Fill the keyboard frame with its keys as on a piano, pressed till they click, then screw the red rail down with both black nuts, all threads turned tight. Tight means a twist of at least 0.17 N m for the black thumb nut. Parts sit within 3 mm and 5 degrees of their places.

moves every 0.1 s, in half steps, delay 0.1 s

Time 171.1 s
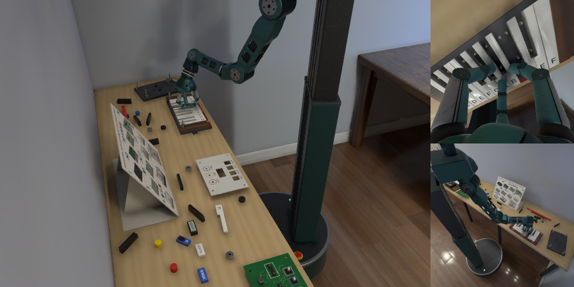C534 R460722654496599511567495574029t500477652i520511652m480511652e525663618

R498518499
hold
Rm498501501
Rt500498501
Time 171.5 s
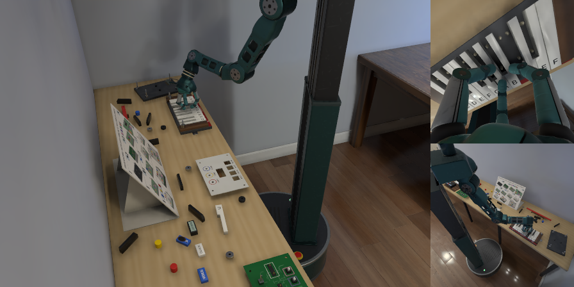C534 R460723654496599511567495574028t500478652i520511652m480511652e524663618

R498514499t500497502m498501502
R499494496
R502470486501498498500
R509456459500490500500
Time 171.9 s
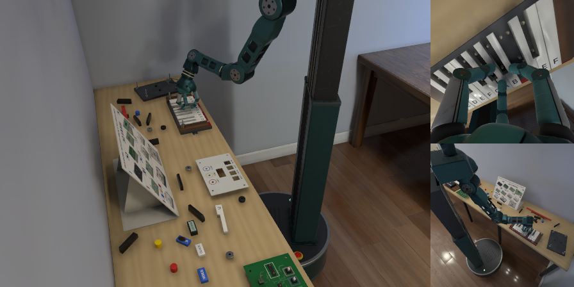C534 R460721653496599511567495574031t500476653i520511652m479512653e525663618

R520456429500484500500t500501499m501499499
R528462398500478500500
R531468378499472498500
R532478370497470497500
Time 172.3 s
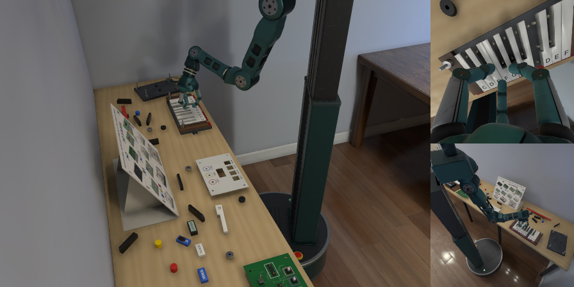C534 R464712636495599510557495582030t500476653i520511652m479512653e530667610

R532484370497470497500
R532490370497470497500
R532496368496470499500
R535500366496470499500
